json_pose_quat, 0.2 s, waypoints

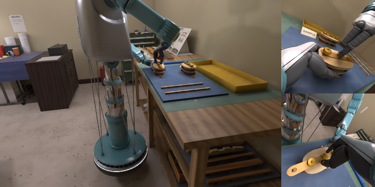R 335 -81 958, 0 -1 -100, -31 95 -1, 17, tips 15 24 124, 16 70 126, 6 43 74. L 340 -61 901, -25 -92 -31, -97 24 6, 70, tips 16 -3 125, 22 -90 126, 5 -87 125. Base. Camera -218 -1164 1266, 32 85 -41, 93 -37 -5
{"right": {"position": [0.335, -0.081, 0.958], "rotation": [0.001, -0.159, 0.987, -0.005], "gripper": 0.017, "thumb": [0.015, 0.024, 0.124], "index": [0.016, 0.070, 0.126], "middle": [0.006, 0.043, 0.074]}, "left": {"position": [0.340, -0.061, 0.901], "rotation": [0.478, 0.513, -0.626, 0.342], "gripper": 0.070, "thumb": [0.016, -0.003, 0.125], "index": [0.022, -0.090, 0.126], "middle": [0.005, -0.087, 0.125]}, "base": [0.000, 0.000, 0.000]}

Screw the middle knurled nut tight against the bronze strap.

{"right": {"position": [0.336, -0.079, 0.958], "rotation": [0.002, -0.575, 0.818, 0.002], "gripper": 0.018, "thumb": [0.015, 0.025, 0.124], "index": [0.016, 0.069, 0.126], "middle": [0.006, 0.043, 0.075]}, "left": {"position": [0.340, -0.062, 0.900], "rotation": [0.483, 0.517, -0.622, 0.335], "gripper": 0.056, "thumb": [0.020, -0.026, 0.124], "index": [0.022, -0.073, 0.125], "middle": [0.002, -0.083, 0.125]}}
